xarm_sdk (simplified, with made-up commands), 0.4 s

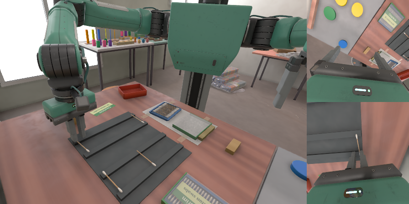R 680 -248 35, 0 0 -100, 95 -31 0, 13. L 598 257 212, 0 0 -100, 0 -100 0, 110. Camera 946 56 351, -83 -28 -49, -35 94 6
right.set_servo_cartesian([680.2, -248.3, 35.5, 180.0, 0.0, 71.6])
right.set_gripper_position(99)
left.set_servo_cartesian([598.0, 257.4, 212.2, -180.0, 0.1, 0.0])
left.set_gripper_position(850)

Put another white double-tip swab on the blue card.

right.set_servo_cartesian([685.4, -250.8, 24.4, 179.7, -0.4, 71.7])
left.set_servo_cartesian([597.8, 257.8, 212.1, -180.0, 0.0, 0.0])
